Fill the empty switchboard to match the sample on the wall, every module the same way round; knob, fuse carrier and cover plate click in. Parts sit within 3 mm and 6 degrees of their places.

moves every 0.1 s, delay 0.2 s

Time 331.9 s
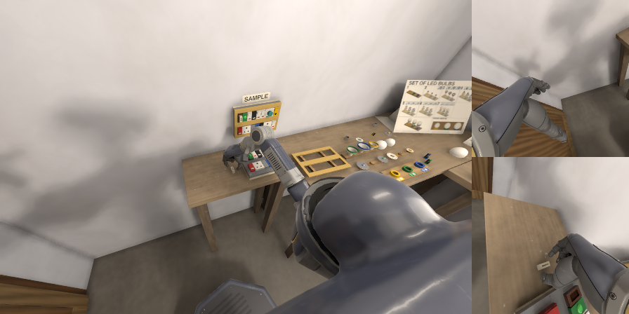C545 R497637374500600500411500546024t515520625i515573626m506544574r490540566l479539560e563619309 L384567257500600500557500418096t515512623i521394624m504394625r487393622l472396602e386559172 E465545

R500499499500527500500
R500500499500524499500
R501500499500521499500
R501500499500517500500
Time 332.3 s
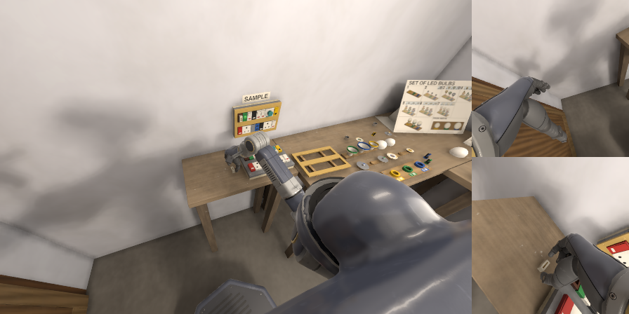C545 R497637374499600500438500579024t515520625i515573626m506544574r490540566l479539560e560623304 L384567257500600500557500418096t515512623i521394624m504394625r487393622l472396602e386559172 E465545

R501499499500513500500
R501499499500509500500
R501500500500506500500
R500500500500503500500
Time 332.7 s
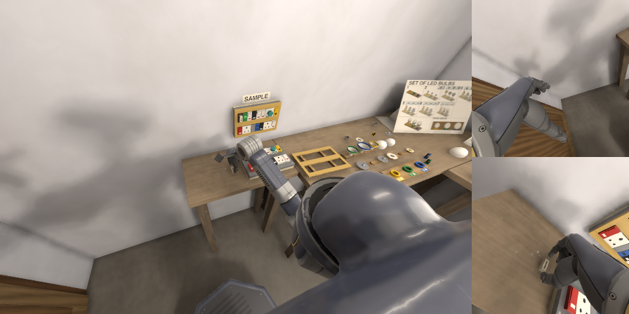C545 R498637374500600500461500592024t515520625i515573626m506544574r490540566l479539560e557625303 L384567257500600500557500418096t515512623i521394624m504394625r487393622l472396602e386559172 E465545

hold
R501500499
hold
hold
